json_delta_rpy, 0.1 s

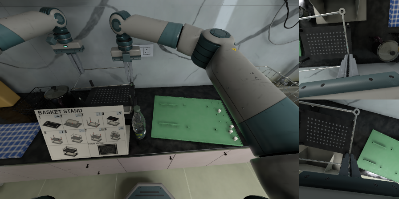R 637 112 1170, 0 0 -100, 15 -99 0, 5. L 711 415 1172, 0 0 -100, -15 99 0, 5. Base. Head 0 46. Camera 139 6 1524, 69 0 -72, 0 -100 0

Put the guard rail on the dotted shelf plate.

{"right": {"position": {"x": 0.0, "y": 0.4, "z": 0.0}, "grip": 0.00}, "left": {"position": {"x": -0.1, "y": 0.4, "z": -0.1}, "grip": 0.00}, "base": {"forward": 1.7, "left": 7.7, "turn_left": -0.3}}
